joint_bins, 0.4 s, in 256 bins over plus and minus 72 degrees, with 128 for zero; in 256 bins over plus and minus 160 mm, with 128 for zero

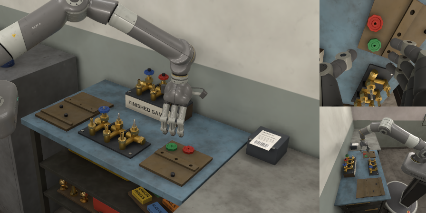R joints -27 60 -44 74 18 75 79, 718 8 110, -4 -5 -100, -51 -86 7, 66, tips 0 -46 176, 30 43 178, 0 43 178, -30 43 178. Torso joints 810. Base. Camera 324 -1283 917, 22 85 -48, 97 -24 2

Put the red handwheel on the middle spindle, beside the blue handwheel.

140 143 128 107 132 135 140 111 128 128 128 128 128 128 128 128 128 128 128 128 128 128 128 128
